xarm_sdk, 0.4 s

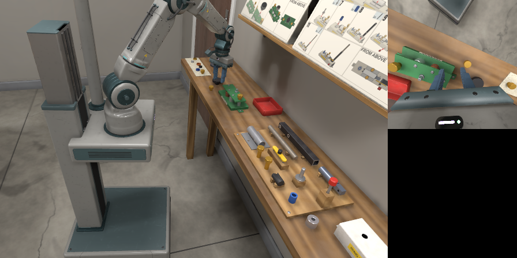R 481 308 89, 0 -1 -100, -64 77 -1, 39. Base. Camera 248 -942 679, 8 81 -58, 100 -6 6
arm.set_servo_cartesian([481.2, 308.3, 89.1, -179.6, -0.5, -140.0])
arm.set_gripper_position(298)
base.move(0.0, 0.0, 0.0)

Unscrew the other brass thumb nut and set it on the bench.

arm.set_servo_cartesian([501.7, 275.8, 96.2, -179.3, -0.4, -190.0])
